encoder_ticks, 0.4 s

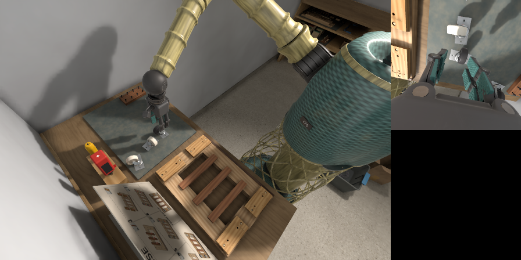R joints 128 37 36 102 -63 -58 18, 755 -254 985, 0 0 -100, 42 -91 0, 47. Torso joints 666. Base. Camera 821 259 1652, -25 -52 -81, -94 33 8
3503,2466,2452,3213,1332,1385,2257,47,666,0,0,2048

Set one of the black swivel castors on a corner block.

3491,2469,2443,3192,1328,1395,2237,47,666,0,0,2048
